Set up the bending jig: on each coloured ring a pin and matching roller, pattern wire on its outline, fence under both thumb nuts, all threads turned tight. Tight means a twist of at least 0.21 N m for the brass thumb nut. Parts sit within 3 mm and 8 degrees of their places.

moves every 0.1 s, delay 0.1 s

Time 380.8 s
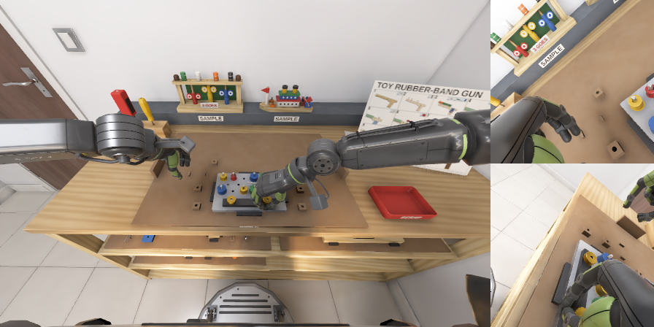C546 R516611312502600497402503520002t517544620i523557623m512566626r490541557l478541552e603532291 L451592333500600501493501400034t516478624i524429625m506429625r490460566l479461559e380531279 E500546

R503497520504524499500t498488504m494496499e498492498
R504497521504524500500t500497501m493495499r500500502l500500502e508510498
R505499520504517499500r500500501e508513499
R504500504502506499500m496493498
Rm498496498
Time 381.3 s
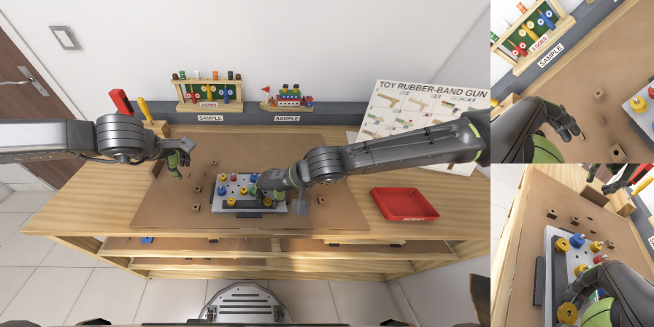C546 R517611314502600499414502552022t516527625i524565625m505563625r490540566l479539559e603529287 L451592332500600500493500400034t516478624i524429625m506429625r490460566l479461559e380531276 E500546

R501499498t499504499
Rt499504499i499496499m499499499
Rt499504499
Rt500504499i500495499m500499499
Rt500496499i500503499m501509500
Rt500494499i500505499m501511500
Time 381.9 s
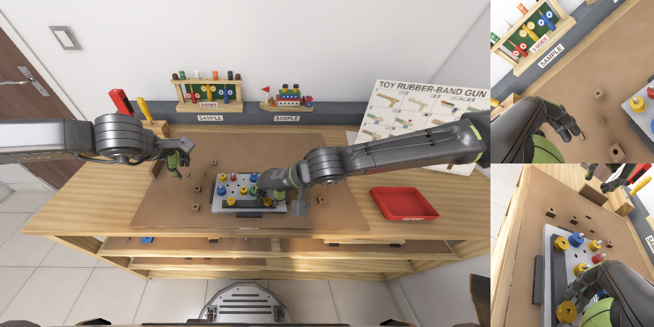C546 R517611315502600501415502552020t514528624i524566626m503561624r490540566l479539559e603530288 L451592332500600500493500400034t516478624i524429625m506429625r490460566l479461559e380531276 E500546

Rt500494500m502511501
Rm502504501
R500499500500501501500i500501501m502500501
R500499500500502502500t501500500
R501499499501502502500m501499500
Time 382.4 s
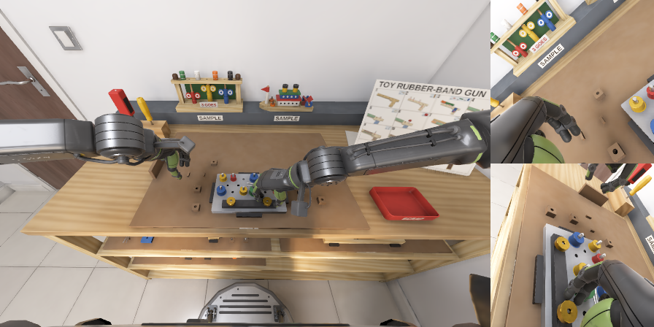C546 R517611315502600501415501552035t514522624i524571625m505572625r490540566l479539559e604530288 L451592332500600500493500400034t516478624i524429625m506429625r490460566l479461559e380531276 E500546

R501499499
hold
hold
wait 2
R499499498
R498499497
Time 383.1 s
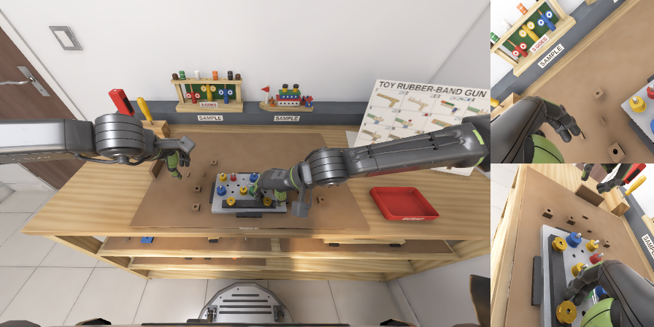C546 R517611315500600501416499554034t515522624i524571626m506571625r490540566l479539559e605531287 L451592332500600500493500400034t516478624i524429625m506429625r490460566l479461559e380531276 E500546

hold
hold
hold
R500499499500498500500t500502500i500497500m500499500
R500499499500496500500t500506499i499495499m500497499r500501498l500500498e501502500
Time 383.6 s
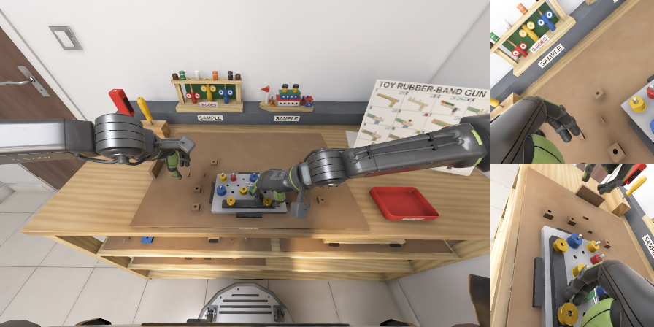C546 R516611315500600501416500554034t515522624i524571626m506571625r490540566l479539559e604531288 L451592332500600500493500400034t516478624i524429625m506429625r490460566l479461559e380531276 E500546

R500499499500496500500t500502500i500498500m500499500r500500499l501500500e502505500
R501499499500494500500t500499500i500501500r500500501l500500501e502504499
R501499499500486500500t500497501r500500501l500500501
R501499500500479499500i500502500e500501501
R500499501500476499500t500499500e504517503
